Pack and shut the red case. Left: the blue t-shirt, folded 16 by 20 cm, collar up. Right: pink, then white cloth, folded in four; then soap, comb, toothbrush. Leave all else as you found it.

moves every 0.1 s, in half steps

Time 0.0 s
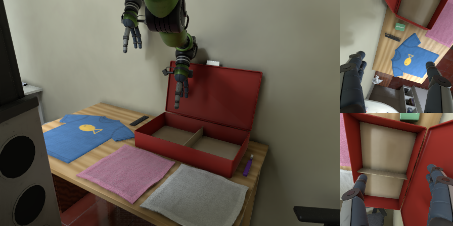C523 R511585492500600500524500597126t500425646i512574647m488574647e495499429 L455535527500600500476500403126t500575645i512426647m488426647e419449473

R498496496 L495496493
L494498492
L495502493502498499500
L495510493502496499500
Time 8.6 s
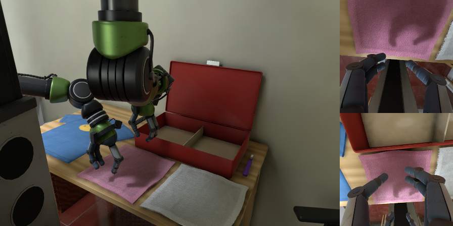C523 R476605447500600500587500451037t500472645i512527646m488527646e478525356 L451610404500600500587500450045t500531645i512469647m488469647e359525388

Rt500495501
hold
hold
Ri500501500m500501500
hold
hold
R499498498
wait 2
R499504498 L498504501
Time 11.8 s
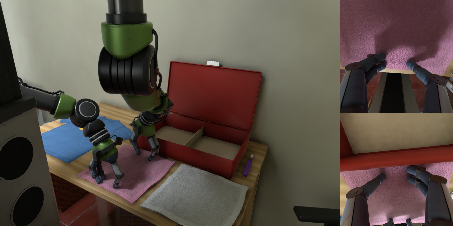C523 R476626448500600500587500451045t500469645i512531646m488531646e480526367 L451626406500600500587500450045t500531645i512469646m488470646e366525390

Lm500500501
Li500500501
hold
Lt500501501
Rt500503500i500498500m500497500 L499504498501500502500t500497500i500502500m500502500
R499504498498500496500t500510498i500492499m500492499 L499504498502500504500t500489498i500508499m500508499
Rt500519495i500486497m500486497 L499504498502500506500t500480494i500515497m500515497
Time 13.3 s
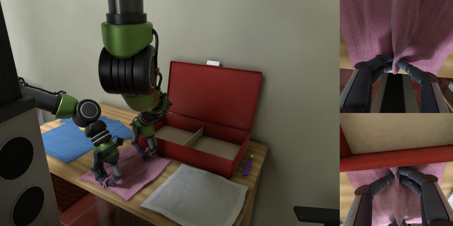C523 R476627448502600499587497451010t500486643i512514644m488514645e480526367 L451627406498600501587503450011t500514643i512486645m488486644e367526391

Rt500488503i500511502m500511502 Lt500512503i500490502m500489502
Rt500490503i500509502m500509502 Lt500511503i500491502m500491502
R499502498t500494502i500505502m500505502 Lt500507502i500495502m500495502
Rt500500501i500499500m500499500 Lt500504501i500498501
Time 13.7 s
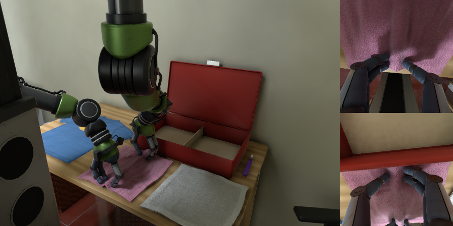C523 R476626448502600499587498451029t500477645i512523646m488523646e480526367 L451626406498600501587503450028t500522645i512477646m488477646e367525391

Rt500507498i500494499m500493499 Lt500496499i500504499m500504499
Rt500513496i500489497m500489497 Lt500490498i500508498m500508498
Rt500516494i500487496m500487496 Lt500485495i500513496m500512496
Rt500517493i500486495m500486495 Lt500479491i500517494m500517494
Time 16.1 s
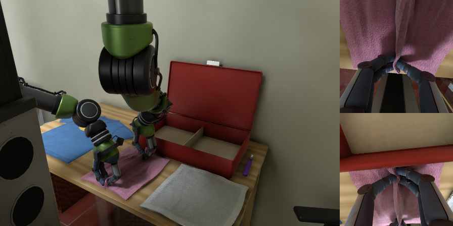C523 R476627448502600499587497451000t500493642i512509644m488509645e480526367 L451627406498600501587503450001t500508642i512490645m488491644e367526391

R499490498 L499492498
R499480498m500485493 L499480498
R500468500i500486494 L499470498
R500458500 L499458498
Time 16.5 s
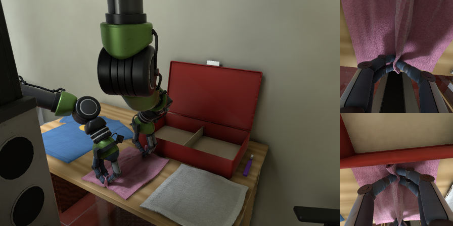C523 R476623448502600499587497451000t500493642i512508644m488508645e479526366 L451624406498600501587503450001t500508642i512490645m488491644e366525390

R499452498 L499452498
R500448500 L497448497
R499446498 L497446497
R500444500 L499446498
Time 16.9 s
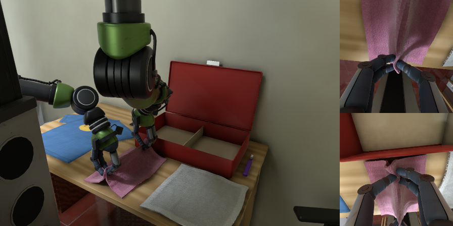C523 R476615448502600499587498451000t500493642i512508644m488508645e479526362 L451615406498600501587503450001t500508642i512490645m488491644e362525389

R500444500 L499446498m500514494
R500446500 L499446498t500482491
R499446498 L499446498
R499446498 L498446496
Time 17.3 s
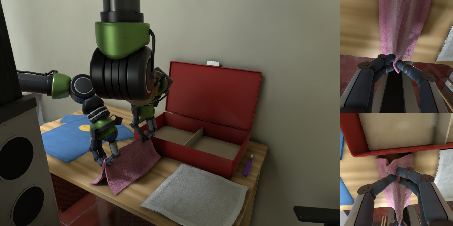C523 R476607448502600499587498451000t500493642i512508644m488508645e478525359 L451607406498600501587503450001t500508642i512490645m488491645e359525388

R500446500 L498446496
R500450500 L498450496
R500456500 L499456498
R499466498 L499466498
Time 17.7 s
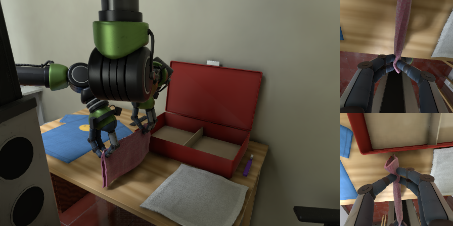C523 R476599448502600499587497451000t500493642i512508644m488508645e478525357 L451599406498600501587503450001t500508643i512490645m488491645e357524387

R500476500 L499476498
R500486500
hold
hold
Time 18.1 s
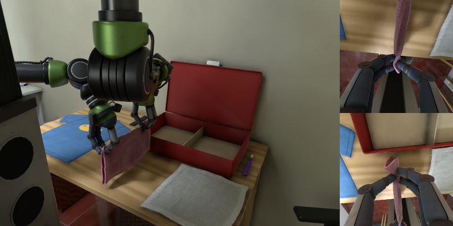C523 R476596448502600499587497451000t500493642i512508644m488508645e478525356 L451597406498600501587503450001t500508643i512490645m488491645e356524387

hold
hold
hold
hold
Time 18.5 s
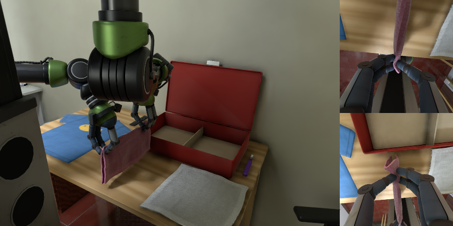C523 R476596449502600499587497451000t500493642i512508644m488508645e478525356 L451597406498600501587503450001t500508643i512490645m488491645e356524387

hold
hold
hold
hold
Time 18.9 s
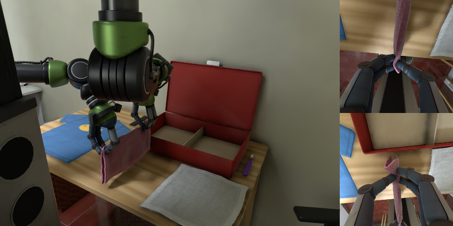C523 R476596449502600499587497451000t500493642i512508644m488508645e478525356 L451597406498600501587503450001t500508643i512490645m488491645e356524387

R499498498
hold
hold
hold
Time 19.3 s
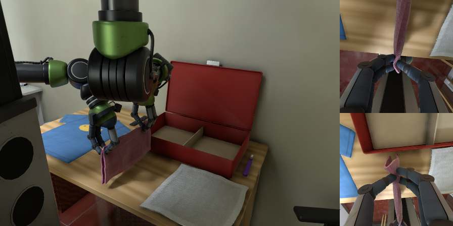C523 R476596448502600499587497451000t500493642i512508644m488508645e478525356 L451597406497600501587503450001t500508643i512490645m488491645e356524387

hold
hold
hold
hold
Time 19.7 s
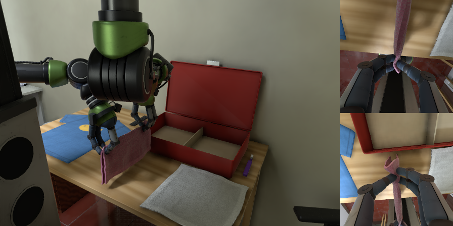C523 R476596448502600499587497451000t500493642i512508644m488508645e478525356 L451597406497600501587503450001t500508643i512490645m488491645e356524387

hold
hold
hold
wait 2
R496502502499500498500 L496500500499500498500
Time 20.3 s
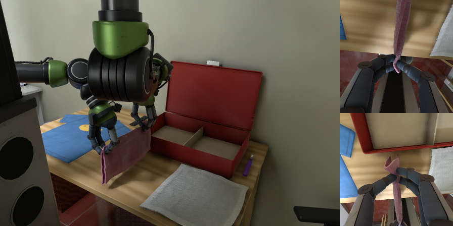C523 R476596448502600499587497451000t500493642i512508644m488508645e478525356 L451597406497600501587503450001t500508643i512490645m488491645e356524387

R491504504 L492504501498500496500
R484508509498500496500 L485508506498500494500
R477512512498500494500 L480514508496500491500
R469518515495500493500 L475518513493500488500t500482490
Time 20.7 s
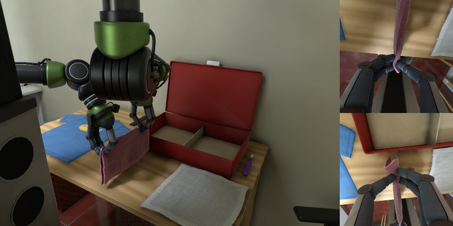C523 R475597449504600498587496451000t500493642i512508644m488508645e478525358 L449597407499600500587501450001t500508643i512490645m488491645e355524386

R466524518494500492500 L471524514492500486500
R465526519494500492500 L468528516492500486500
R465528519494500490500 L466530516492500486500
R465530519495500489500 L466532516492500486500
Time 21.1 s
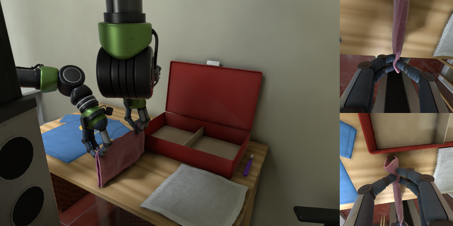C523 R470601452508600495587490451000t500493642i512508645m488508645e479526363 L445601409507600496587492451001t500508643i512490645m488491645e352523382

R465532519495500487500 L466532516492500486500
R466534518493500488500 L468536516492500486500
R466536518493500488500 L468536517492500486500
R468536517493500488500i500485493 L468538516492500486500
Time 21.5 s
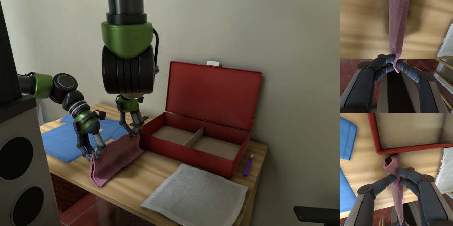C523 R463607456516598491585481452000t500493642i512508645m488508645e479526370 L439607413516598491585482451001t500508643i512490645m488491645e353522377

R470538517493500488500 L468538516493500488500
R470536517493500488500 L468538516495500487500
R470534517495500487500 L470536517495500487500
R472532516494500485500 L469534515492500486500
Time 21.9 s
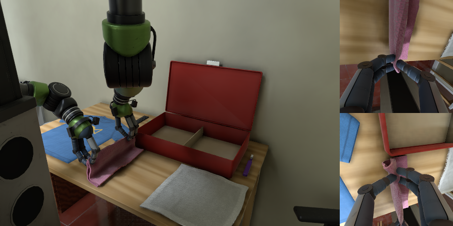C523 R459614458523596486584473452000t500493642i512508645m488508645e477525378 L434614415523596487584473452000t500508643i512491644m488491645e356523375

R471532514492500486500 L469532515492500486500
R471530514492500486500t500517491 L471530514492500486500
R472530516492500486500 L471530514492500486500
R472528516492500486500 L473530513492500486500
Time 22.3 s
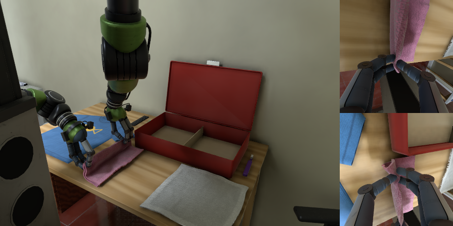C523 R454619461531593482581464454000t500493642i512509645m488509645e473523388 L430619418531593482581464454000t500508643i512491644m488491645e362524375

R472528516492500486500 L473530513492500486500
R475526513492500486500 L474526511492500486500
R479522511495500487500 L478522509493500488500
R484514509496500491500 L483516507494500492500
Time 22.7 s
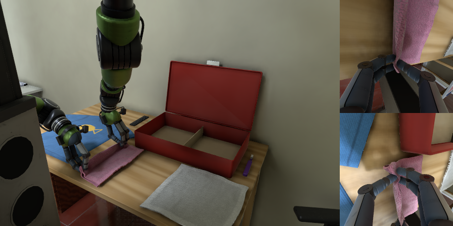C523 R450623463539590478578455456000t500493642i512509645m488509645e467519399 L426623420539590478578456456000t500508643i512491644m488491644e367525379

R489508505498500494500t500517491 L489512505496500495500
hold
hold
hold
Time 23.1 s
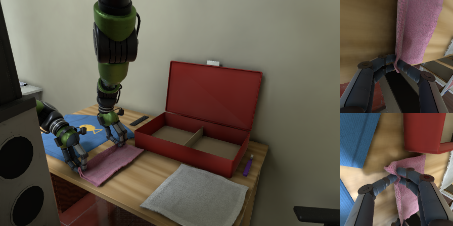C523 R449625464541588477577453456000t500493642i512509645m488509645e465516404 L424625421541588477577453456000t500508643i512491644m488491644e369525381

hold
Rt500515492i500487494m500487494 Lt500483491i500514494m500513494
Rt500511495i500490496m500489496 Lt500485492i500512495m500512495
Rt500510496i500491497m500491496 L499498498t500486493i500511496m500511496
R500498500t500506498i500494498m500494498 L497498499t500491496i500507498m500507498
R498498501t500496501i500502500m500502500 Lt500502500i500498500m500498500
R496496502t500489503i500508501m500508501 L496498500t500510502i500492502m500492502
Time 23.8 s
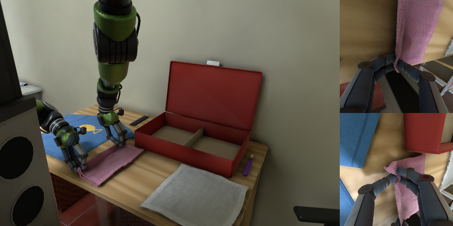C523 R449625464541588477577453456000t500492643i512509645m488510646e465516404 L424625421540588477577453456002t500509643i512490645m488491645e369525381

R496496502i500507501m500507501 L496496500t500510503i500492502m500492502
R494496502t500485502i500512501m500512500 L494494502t500514503i500488502m500488502
R494494500t500494501i500505501m500505501 L495494504t500506501i500494501m500494501
R494494500t500492500i500508500m500508500 L495494504t500507500i500492500m500492500
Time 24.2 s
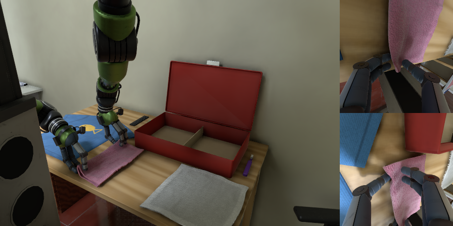C523 R448624465541588477577453456024t500478646i512519647m488520646e464516404 L423624421540588477577453457025t500522646i512480647m488480647e369525381

R492492501t500497500i500504500m500504500 L493494503t500502500i500497500m500497500
R493492503t500493500i500508500m500507500 L493492503t500507500i500493500m500493500
R493490503t500497500i500504500m500504500 L493492503t500503500i500497500m500497500
R491488504502500506500t500495500i500505500m500505500 L491490504504500505500t500505500i500495500m500495500
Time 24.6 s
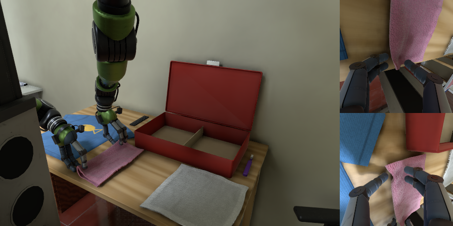C523 R447623465541588477577453456036t500473646i512526647m488526647e464516405 L422623422541588477577453456036t500527646i512474647m488474647e369525380

R489486505506500510500i500504500m500504500 L489486505506500510500
R487480505508500514500t500497500 L487478505508500514500t500503500i500497500m500496500
R487474505509500516500t500498500i500503500m500503500 L487474505509500516500t500503500i500497500
R487468505509500516500 L487468505511500515500
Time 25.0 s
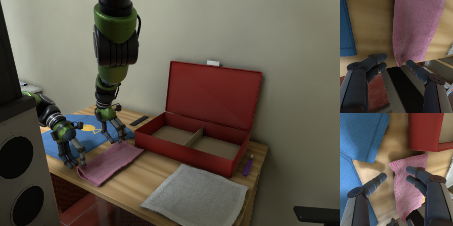C523 R444620467535591480579460455043t500470646i512529647m488529647e466518400 L420620424535592480580460455042t500530646i512471647m488471647e368524376

R487464505510500518500t500499500 L487464505511500517500
R490460506511500517500 L487460505511500517500
R491456504512500519500 L490456506510500520500
R492450501510500520500 L492450506510500520500
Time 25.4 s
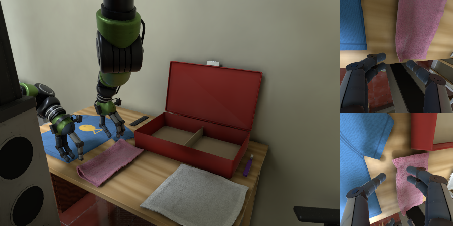C523 R442614468526595485583470453045t500469646i512531647m488531647e469521393 L417614425526596485583470453045t500532646i512469647m488470647e365523371

R493444503510500520500 L493444503510500520500
R493440503510500520500 L494440502512500519500
R494440502511500517500 L496440500511500517500
R496454500507500512500 L498454501509500511500
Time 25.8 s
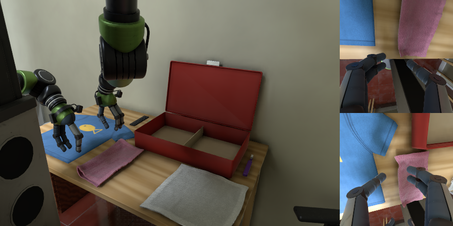C523 R441605469515598491586482451045t500469646i512531647m488531647e473523386 L416605426515598491586483451045t500532646i512469647m488470647e361521366

R497474499505500507500
R499490498 L499490498502500504500
hold
hold
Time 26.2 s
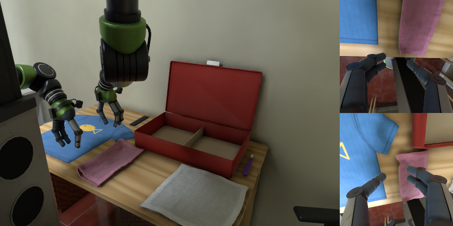C523 R440602469512599493586486451045t500469646i512531647m488531647e474524384 L416602426512599493586486451045t500532646i512469647m488470647e359521365

hold
R500498504 L496498502
R498496512501500502500t500499500 L492498508m500499500
R496494528502500504500 L483498516501500502500
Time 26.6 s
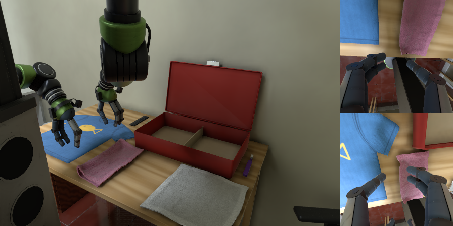C523 R440602470512599493586486451045t500468646i512531647m488531647e473524385 L415602427512599493586486451045t500532646i512469647m488470647e359521365

R494490544502500506500i500501500m500501500 L474496526502500504500t500501500i500499500
R492488560502500506500 L464494534504500505500
R490486569505500507500t500499500 L460494540505500507500m500499500
R489486574505500507500 L456494544506500508500
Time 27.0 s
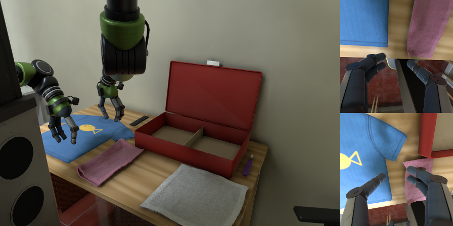C523 R439600480509599495586490451046t500468646i512531647m488531647e472522392 L409601432509599495586489451046t500532646i512469647m488469647e363521365

R488486574505500507500t500499500i500501500m500501500 L456494544504500509500t500501500i500499500
R490484576505500507500 L453492543504500509500
R488484576505500507500t500499500i500501500m500501500 L456492544505500507500m500499500
R490484576505500507500 L456492544505500507500
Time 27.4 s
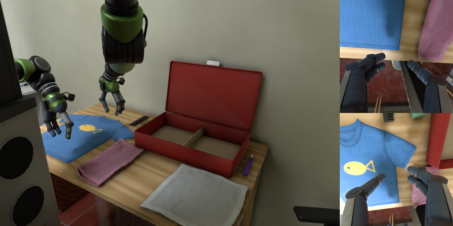C523 R437598492505600497587494451048t500467646i512532647m488532647e470517403 L402600440505600497587494451048t500533646i512468647m488468647e367522368

R489484574505500507500t500499500i500501500m500501500 L456492544505500507500t500501500i500499500m500499500
R491484571505500507500 L459494541504500509500
R491486562505500507500 L463494537503500507500
R494488548 L472496527502500506500
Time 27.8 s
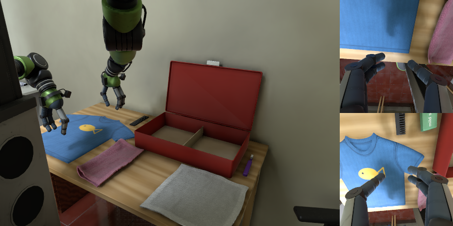C523 R435596504502600499587498451049t500466646i512532647m488533647e468511415 L395600447501600499587498451049t500534646i512467647m488468647e370523372

R496492532502500504500 L480496519
R498494516 L488498507502500504500
hold
L499498498
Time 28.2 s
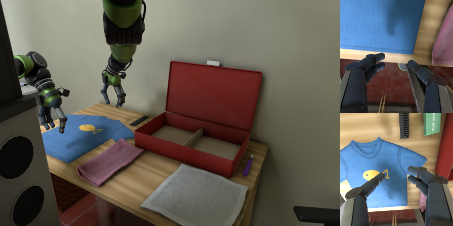C523 R434596507500600499587499451049t500466646i512533647m488533647e467507420 L393599449500600500587500451049t500534646i512467647m488468647e371524373

hold
hold
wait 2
L504498498
hold
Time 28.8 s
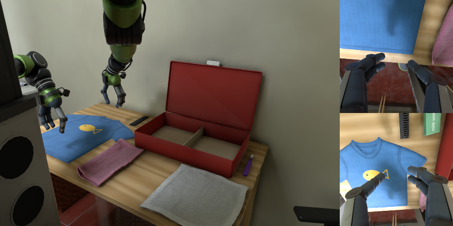C523 R434596507500600500587499451049t500466646i512533647m488533647e467507420 L393599449500600500587500451049t500534646i512467647m488468647e371524373

hold
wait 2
R503498497
R507498495 L505500496 B501501502
R512498493500502500500 L508500494500502500500 B502502504
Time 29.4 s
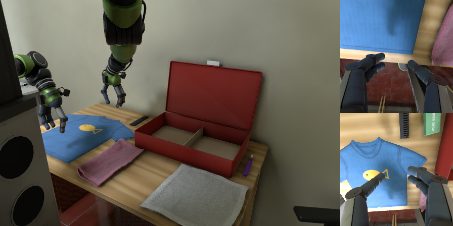C523 R434595507500600500587500451049t500466646i512533647m488533647e467507420 L393599449500600500587500451049t500534646i512467647m488468647e370524373

R518498490 L512500493 B503503505
R522500486500504500500 L517500493500504500500 B503503507
R528498484502504499500 L520498492500504500500 B504504509
R536498478502506499500 L525498487502506499500 B505505511
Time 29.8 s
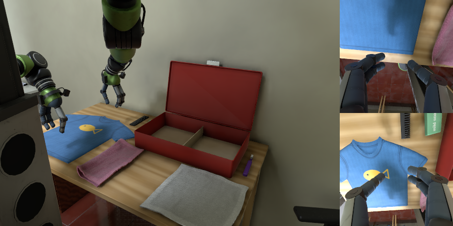C523 R433596507501600500587499451049t500466646i512533647m488533647e467510420 L393599449500600500587500451049t500534646i512467647m488468647e368524374

R542498476500506500500 L531498485502506499500 B506506512
R548500474500508500500 L534500484500508500500 B507507514
R553500471500508500500 L538500482500508500500 B508508515
R559500469500508500500 L540500481500508500500 B508508517
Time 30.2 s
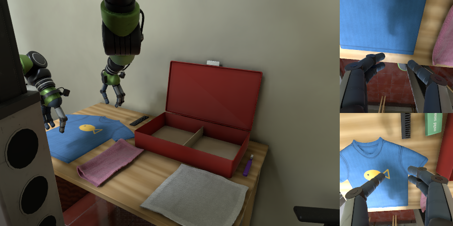C523 R433595508500600500587500451049t500466646i512533647m488533647e466514418 L393599449499600500587500451049t500534646i512467647m488468647e364524375

R562498466500508500500 L544500480499508498500 B509509518
R567498463500510500500 L546498476499510498500 B509510520
R572498459500510500500 L551498477499510498500 B510510520
R576500460500512500500 L553498476500512500500 B510510522
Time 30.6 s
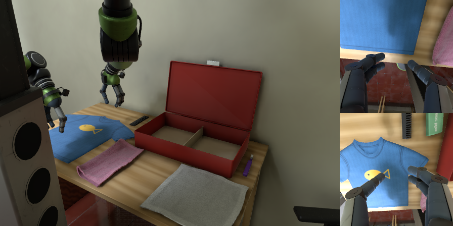C523 R433595508500600500587500451049t500466646i512533647m488533647e465519417 L392599449500600500587500451049t500534646i512467647m488468647e358523376

R579498456500512500500 L557498474500512500500 B511511523
R581500456500512500500 L558500474500512500500 B511512524
R583500455499512498500 L558500474501512497500 B512512524
R585500454499512498500 L559500471501512497500 B512512524
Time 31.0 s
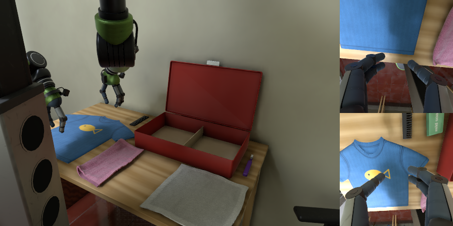C523 R433595508500600500587500451049t500466646i512533647m488533647e462522416 L392599450500600500587500451049t500534646i512467647m488468647e350524379

R589498452499514498500 L561498470500514500500 B512513525
R590498450500514500500 L563498469500514500500 B512513525
R590498450500514500500 L563498469500514500500 B512513526
R588500451500512500500 L561500470499512498500 B512512525
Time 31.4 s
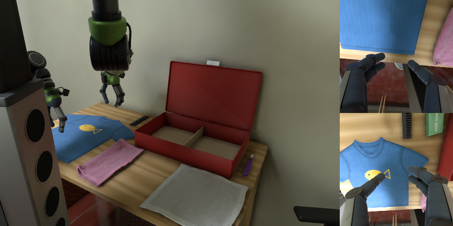C523 R433595508500600500587500451049t500466646i512533647m488533647e458525415 L392599449499600500587501451049t500534646i512467647m488468647e342524382

R588500451500512500500 L564500471499512498500 B512512525
R589500452500512500500 L562500472499512498500 B512512525
R589500452499512498500 L562498472500514500500 B512512525
R585498454499514498500 L559498471500514500500 B512512524
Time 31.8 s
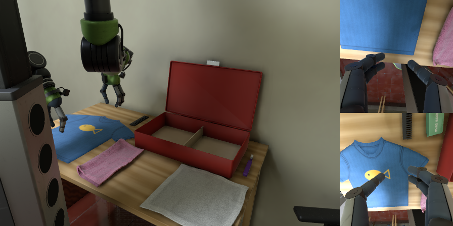C523 R433595508500600500587500451049t500466646i512533647m488533647e453526415 L392599450499600500587501451049t500534646i512467647m488468647e335524385

R582498453499512498500 L558498472499512498500 B512512524
R579498456500512500500 L557500474499512498500 B511512523
R577500457500512500500 L555500475499512498500 B510511522
R574500459499512498500 L553500476500510500500 B510510521
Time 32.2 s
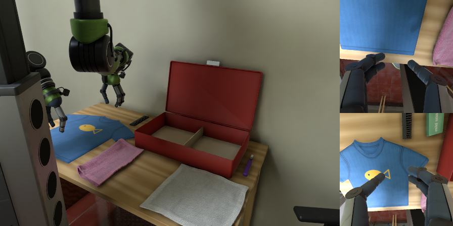C523 R433595508500600500587500451049t500466646i512533647m488533647e446526414 L392599450500600500587500451049t500534646i512467647m488468647e330525389

R570498460499510498500 L550498475500510500500 B510509520
R567500463499510498500 L549498477502510499500 B509509518
R562500468500508500500 L544498482499510498500 B508508517
R556500468500508500500 L540500481499508498500 B507508516
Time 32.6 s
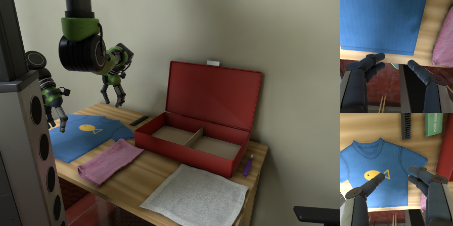C523 R434596508500600500587500451049t500466646i512533647m488533647e440525415 L393599450500600500587500451049t500534646i512467647m488468647e326525392

R551498470502508499500 L535500481499508498500 B507507514
R545498473 L532500483500506500500 B506506512
R540498477499506498500 L529498486500506500500 B505505511
R535498481499506498500 L523498488500504500500 B504505509
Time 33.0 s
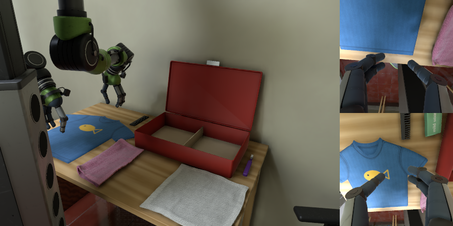C523 R434595508500600500587500451049t500466646i512533647m488533647e434525415 L393599449500600500587500451049t500534646i512467647m488468647e324525394

R528500484 L520500490500504500500 B504504507
R521500487500504500500 L514500492 B503502505
R514498492 L510500494 B502501504
R510498494
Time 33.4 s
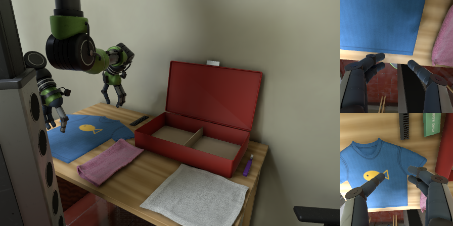C523 R435595508500600500587500450049t500466646i512533647m488533647e432525416 L394599449500600500587500451049t500534646i512467647m488468647e323525395

L505498496
hold
hold
hold
hold
